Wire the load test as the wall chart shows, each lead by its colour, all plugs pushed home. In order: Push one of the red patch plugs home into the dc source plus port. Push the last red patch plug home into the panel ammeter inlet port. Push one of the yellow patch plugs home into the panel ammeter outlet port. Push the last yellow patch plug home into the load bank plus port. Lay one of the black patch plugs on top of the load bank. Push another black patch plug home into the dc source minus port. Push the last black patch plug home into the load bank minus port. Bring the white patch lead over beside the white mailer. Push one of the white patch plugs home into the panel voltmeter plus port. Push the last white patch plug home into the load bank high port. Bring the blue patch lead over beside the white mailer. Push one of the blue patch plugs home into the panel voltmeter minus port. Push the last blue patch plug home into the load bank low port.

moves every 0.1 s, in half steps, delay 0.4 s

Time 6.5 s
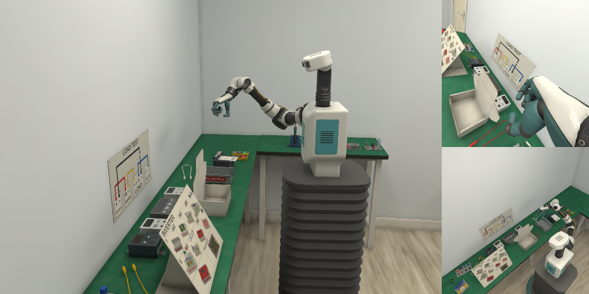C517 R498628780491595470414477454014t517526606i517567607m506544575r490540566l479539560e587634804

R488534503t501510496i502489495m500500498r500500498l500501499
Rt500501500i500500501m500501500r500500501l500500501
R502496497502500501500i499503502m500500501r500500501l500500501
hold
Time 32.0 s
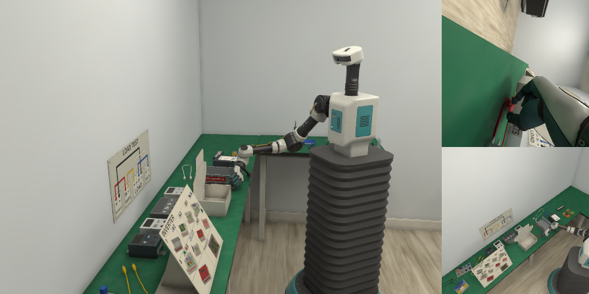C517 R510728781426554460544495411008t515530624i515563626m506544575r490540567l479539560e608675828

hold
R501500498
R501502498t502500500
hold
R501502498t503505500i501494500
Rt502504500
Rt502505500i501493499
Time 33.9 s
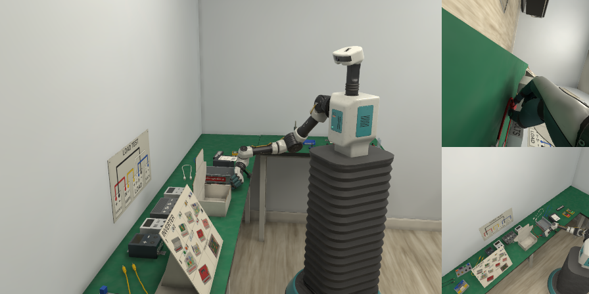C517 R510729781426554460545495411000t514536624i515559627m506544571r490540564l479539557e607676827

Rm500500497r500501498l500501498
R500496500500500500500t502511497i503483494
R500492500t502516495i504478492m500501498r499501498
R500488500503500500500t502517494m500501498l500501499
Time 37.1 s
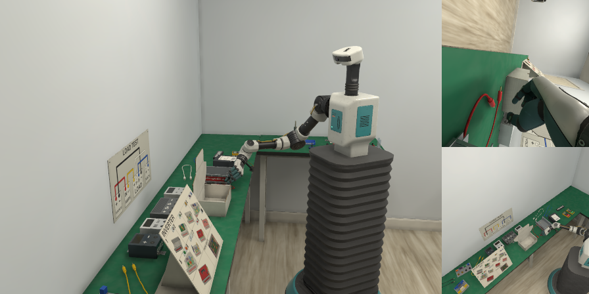C517 R509718781422554470533496406010t515529624i515564626m507543574r490541566l479539560e613674834

hold
R503510500500494500500
R503524502500488500500
R505530504500486500500
R503526502500486500500
R503526500
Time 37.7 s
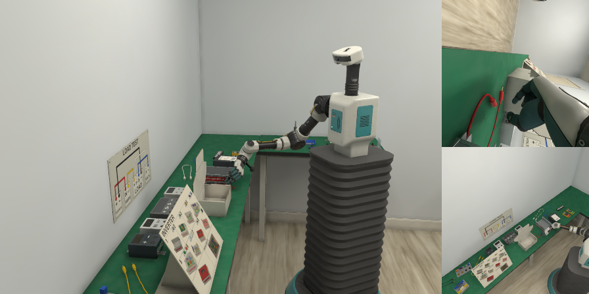C517 R509718781422554470533496406009t515530624i515564626m507543574r490541566l479539560e613674834

R503526500500496500500
R503522500
R501516498
hold
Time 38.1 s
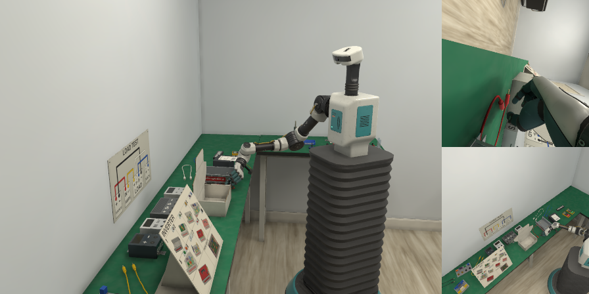C517 R510724782424554463541496409009t515530624i515564626m507543574r490541566l479539560e610674831

hold
hold
R503498500
R503502500
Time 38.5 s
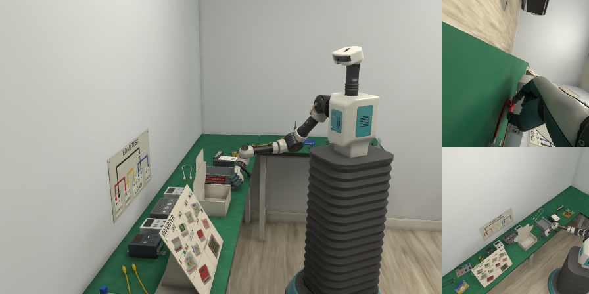C517 R510728782425554462543496410009t515530624i515564626m507543574r490541566l479539560e609676828

R501504498
R501504498t502500501
R501504498t502504501i501495500
hold
Rt502506500i501494500
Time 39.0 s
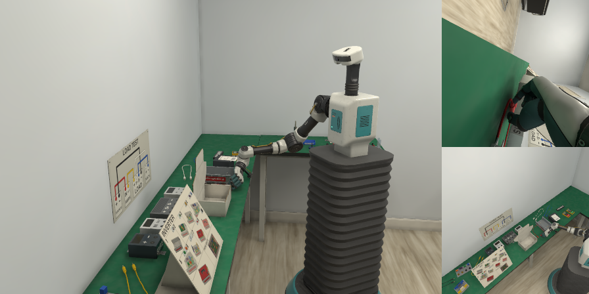C517 R510729782425554462543496410009t513530624i515564626m507543574r490541566l479539560e608676828

Rt502507499i501492499
Rt502507499i501491499
R500506500501500498500t502506500i502490499
Rt502501499i501494498
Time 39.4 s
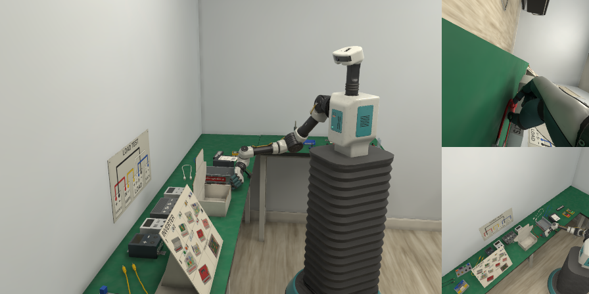C517 R510729782425554462543496410007t513531625i515563626m507543574r490541566l479539560e608676827

R500504500t502505498i502490497m500500499r500500499l500500499
Rt502507497i502488496m500500497r500500497l501500497
hold
Rm500500497r500500497l501500497
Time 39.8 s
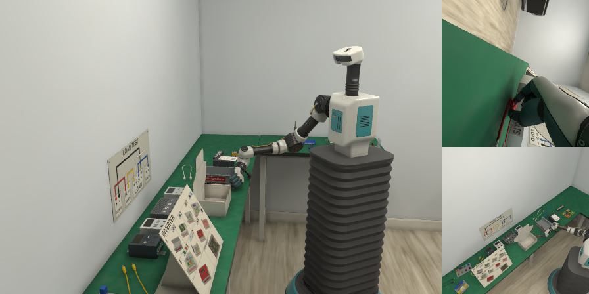C517 R510729781425554461543495410000t514537625i515561627m507543574r490541566l479539560e608676827

Rm500500497r500500497l500500498
hold
R499506502m500500497r500500497l500501498
hold
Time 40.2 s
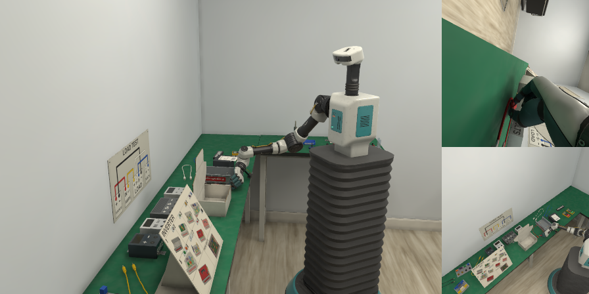C517 R510729781425554461543495410000t514537624i515560627m507543572r490541564l479539558e608676827

Rm500500497r500501498l500501498
hold
R498498499500500500500t501508498i502486496m500501498r500501499l500501499
R500496500t502513496i503481493r500501499
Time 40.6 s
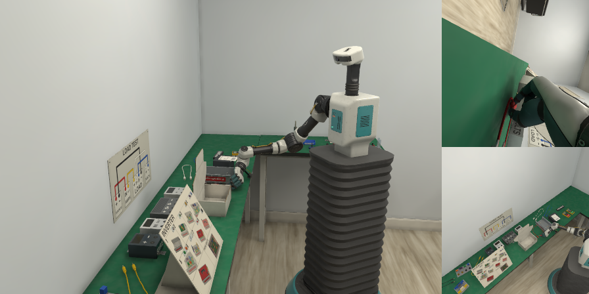C517 R510729781425554461543495410000t514538624i515560627m507544569r490540561l479539555e608676827

R500492500503502500500t503516494i504479492m500501498r500501498l500501499
R502486501t502513496i502486495l500501499
R503482500t501508498i501491497m500500498r500501498
R504484498m500500499
hold
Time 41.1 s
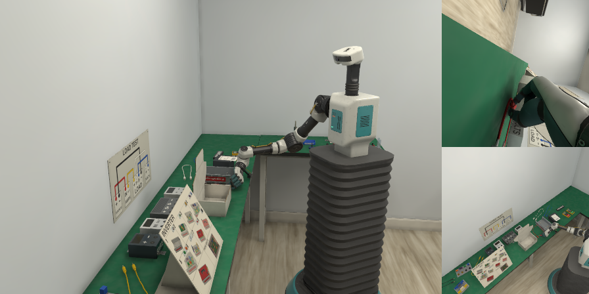C517 R510729781425554461544495410000t514537624i516558626m507544565r490542558l478541553e608676827

R501496498t502510497r499500500
hold
hold
R501474498
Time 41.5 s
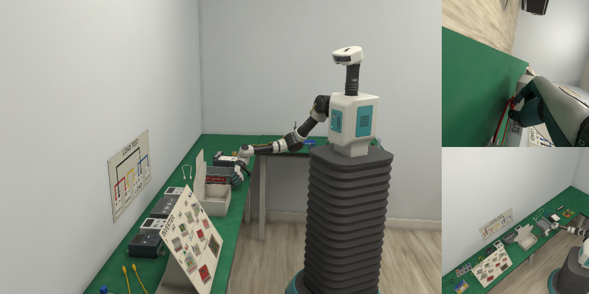C517 R510727782425554462543496410000t514536625i516558626m507545563r490543556l478542552e609675829

R501452498
R496438499
R487438500499502502500
R473440502499504504500
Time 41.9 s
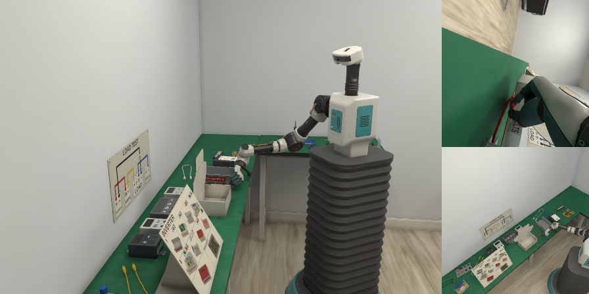C517 R510727782425554462543496410000t514536624i516558626m507545563r489543556l478542552e609675829

R464444505499504504500
R458444505501506506500
R457444507500508507500
R460442507498508506500
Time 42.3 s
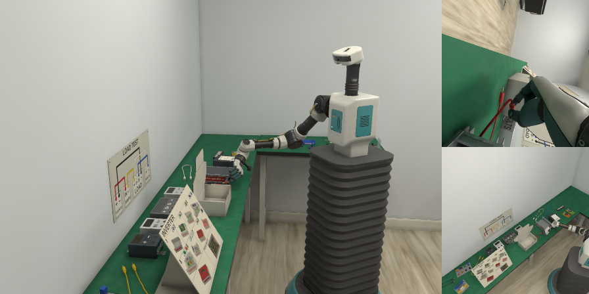C517 R508717782425554462542496409000t514536624i516558626m507545563r489543556l478542552e609672834

R460440507498506506500
R460438507498506506500
R458434505498508506500
R459430504498508506500
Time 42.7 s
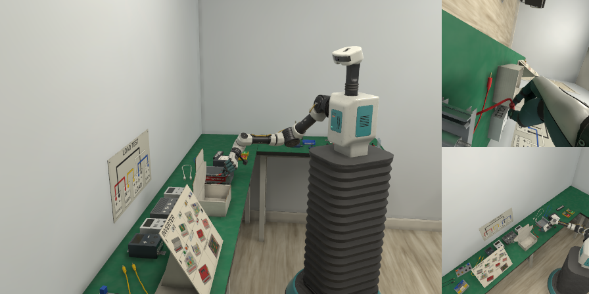C517 R500706783421551465539497408000t514536625i516558626m507545563r489543556l478542552e605669834

R463428502498508506500
R464424500495508506500i501493497
R464416498495506506500t500506498i501492497
R465410493494506505500t500500501i500499501m499499511r501497510l501497508
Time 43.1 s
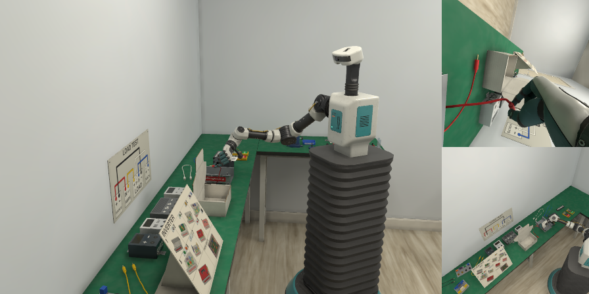C517 R491693785418548468534497406000t515536625i516558626m507545563r489543556l478542552e599666833

R479438491t500501501
R494472495t500502501i500498500r500499508
Rt501504499i501495498r500500502
R503496500t501510496i502489496m500500499r500501499l500500499
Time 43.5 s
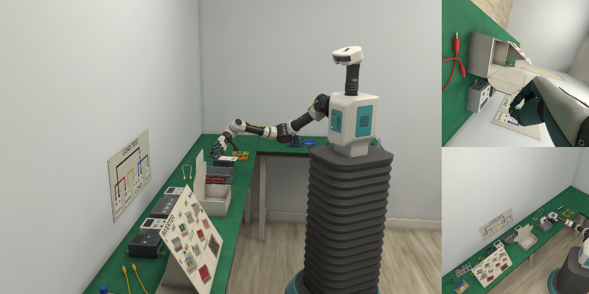C517 R483678786415543471530495405000t515541623i517552624m507545563r489543556l478542552e594662832

Rt501506498i501495499r500500498
Rt500491502i499513503
Rt500474503i498530503m500500501r499500500
Rt499458501i498544499r500500501l500500501
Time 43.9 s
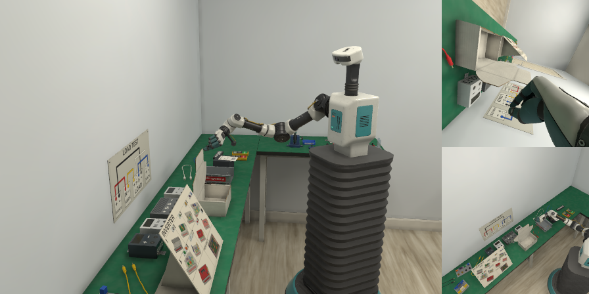C517 R479671785414542472528494404000t515541625i516552626m506544574r490540566l479539559e591660831

Rt501462499i500541496r500500502
R504496498t501473497
Rt500484496i500514496
hold
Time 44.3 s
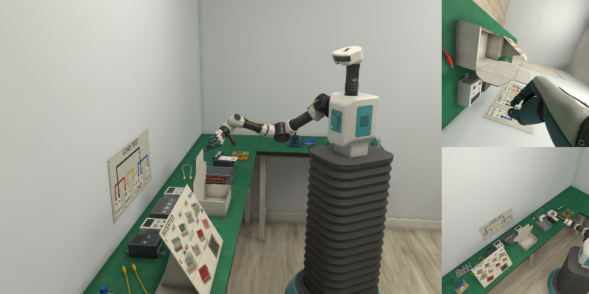C517 R479671785414542472528494404006t515532626i516564628m506544573r490540564l478539558e591660831

hold
hold
hold
R507514500502502484500t500515502i500491501
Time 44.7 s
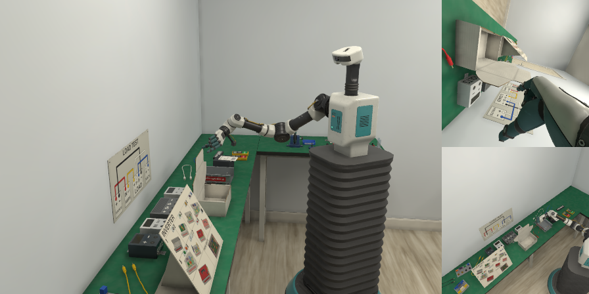C517 R480671785414542472528494404066t515492624i515604624m506544574r490540566l478539559e591660831

R514534501503504467500t500517499i500488501
R520552500501506453500t500516496i500489500
R526560500501508446500t500511489i500495498
R531566499502510441500t501511485i500492489
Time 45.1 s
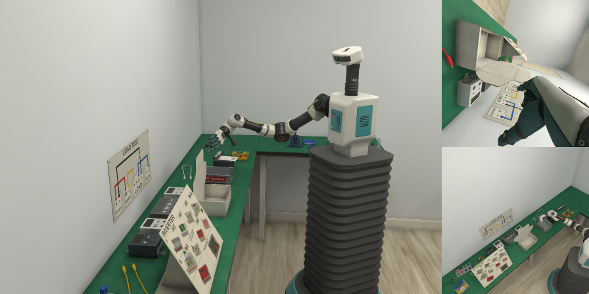C517 R480671785414542472528494404071t515488623i515604624m506544574r490540566l478539559e591660831

R535566497504510442500t502512487i501489482
R538568494504512442500t502513492i501490484
R540570491506514444500i501491492
R541572483507518442500i501490498
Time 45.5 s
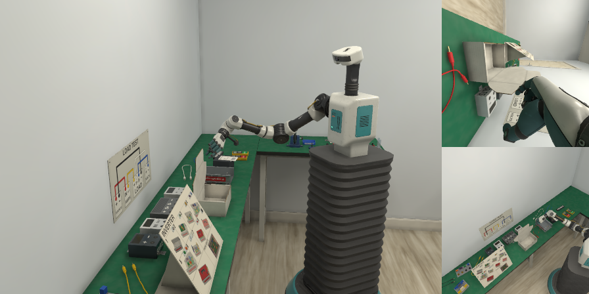C517 R483682786429566476522487403044t515508619i515590625m506544574r490540566l478539559e589662826

R538576474506522444500t500505500i501489500
R520576457507526452500t499497500i500499499
R503578444509530459500t500501499i501498498m500500498r500500498l501501499
R488562440510530470500t500501500i500498500m500500501r500501500l501500500
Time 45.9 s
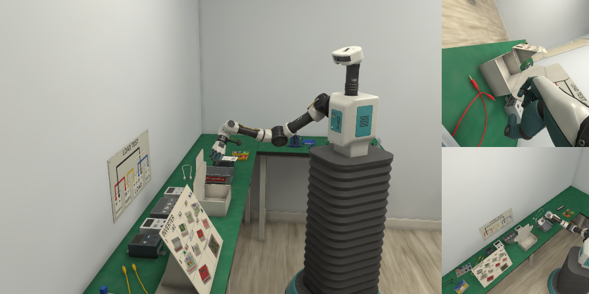C517 R492698785459590482507484402022t517523606i516576608m506544574r490540566l478539559e585664818

R483544449511526483500r500500501
R489520471508516493500i500501501r500500501
Rt500504499i500497499m500500499r500500499l500500499
Rt500502500i500499500m501500500r500500499l500500501
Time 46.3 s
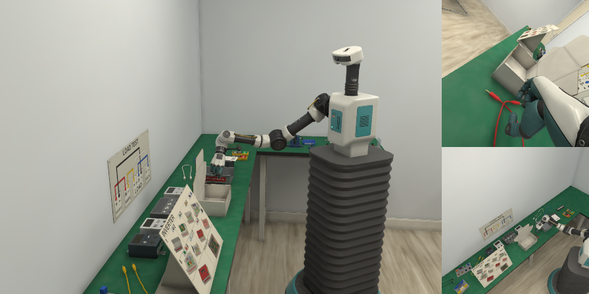C517 R497713779488599489488488401017t517524606i517569607m506544574r490540566l478539559e581665804

Rt500502499i500496499m500500499l500500499
Rt500499501i500500501m500500501r500500501l500500501
R506502495499498502500t500502500i500497499m500500499r500500499l500500499
R516512492499492502500t501500501i500501501m500500501r500500501l500500501
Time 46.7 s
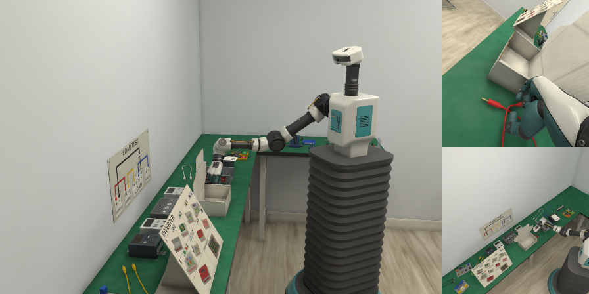C517 R495721771500600496472496404013t517527606i517567607m506544574r490540566l479539559e577663795

R527518491500488500500i500501500
R530518490500486500500t500499500r500500501
R527516491500488500500
R525518491500490500500
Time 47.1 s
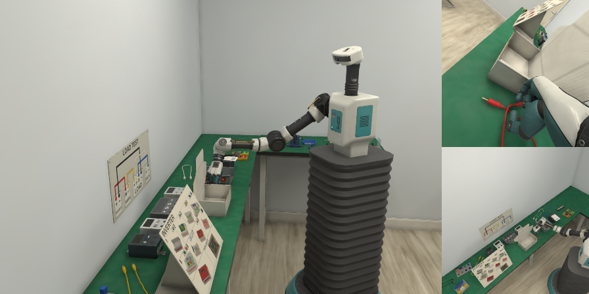C517 R495722771499600496472496404010t517529606i518565607m506543574r490540566l479539559e578664795

R520520493500492500500
R511522496
R504520498
R501514498
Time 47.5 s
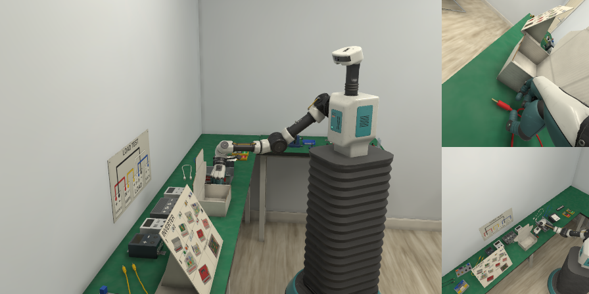C517 R500726769499600496481496402010t518529606i518565608m506543574r490540566l478539560e580666795

R504508498
hold
hold
R503496500
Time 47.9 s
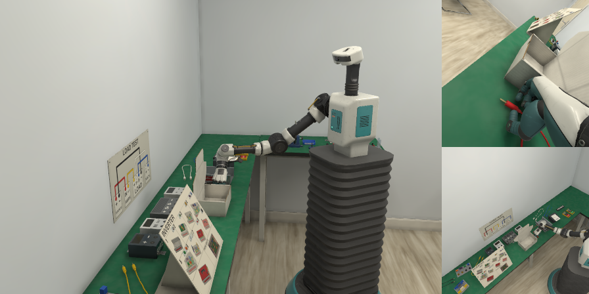C517 R502731769499600495484495401011t517529606i518566608m506543574r490540566l478539560e580666794

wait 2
R501496498
R503498500
R503500500
R503500500t500505500i500495500
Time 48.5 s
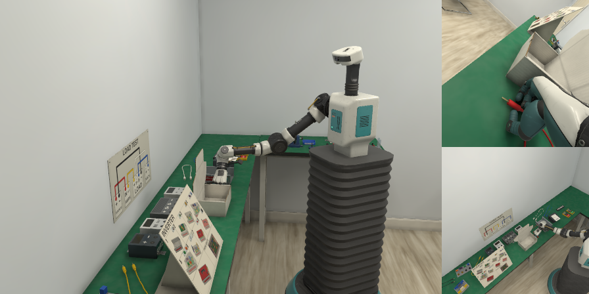C517 R502733769499600495484495401011t517529606i518566608m506543574r490540566l478539560e580666793

hold
hold
Ri500495500
R504500498
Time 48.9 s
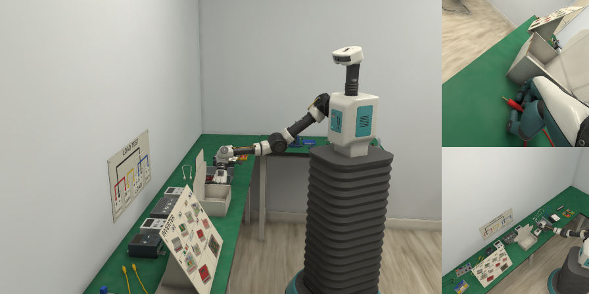C517 R502733769499600495484495401010t517529606i518565608m506543574r490540566l478539560e580666793

Rt500501500i500495500
Rt500499500i500499500
Rt500501499i500498499m500500499r500500499l500500499
Rt501502499m500500497r500500497l501500497
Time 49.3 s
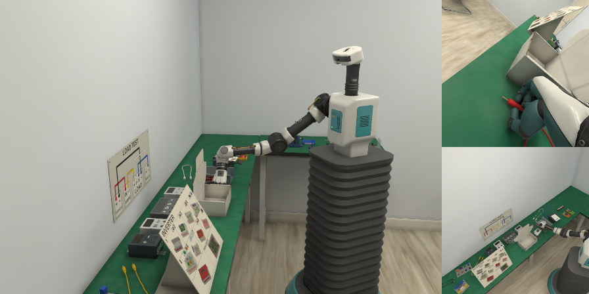C517 R502733769499600496484496401003t517534606i518560608m506543574r490540566l478539560e579666793

hold
Rt501503500i501497499m500500497r500500497l501501497
Ri501496499m500500497r500500497l501500497
Rm500500497r500500497l500500498
Rt500503499m500500497r500500497l500500498
